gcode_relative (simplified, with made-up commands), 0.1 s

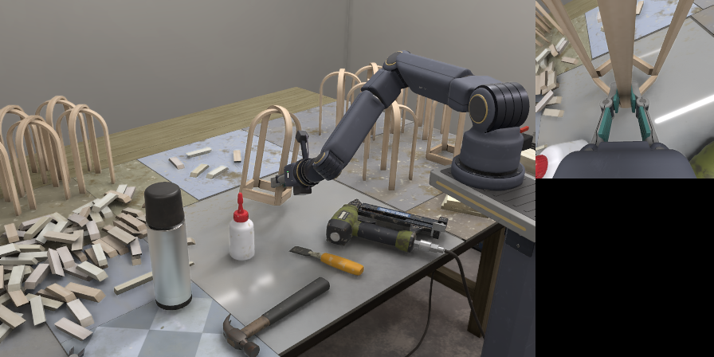R 559 207 115, 85 6 -52, -7 -97 -22, 16. Camera -546 820 736, 80 -42 -44, -47 -88 -1

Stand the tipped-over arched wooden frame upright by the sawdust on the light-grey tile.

G91 G1 X-5.7 Y8.7 Z-4.7 A-2.8 B-1.7 C0.9 S0.4
